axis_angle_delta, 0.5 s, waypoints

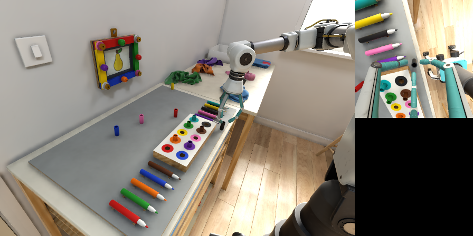R 359 -355 69, 0 0 -100, -71 71 0, 39, tips 0 -26 199, 22 13 199, -22 13 199. Base. Camera 234 390 529, 37 -75 -56, -86 -50 9

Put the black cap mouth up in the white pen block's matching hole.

position: 0.0 -0.1 -0.4; rotation: -0.86 0.50 -0.09 0.1; gripper: 3.9; thumb: 0.0 0.0 0.0; index: 0.0 -0.1 0.0; middle: 0.0 0.0 0.0
base: 0.0 -0.1 0.0
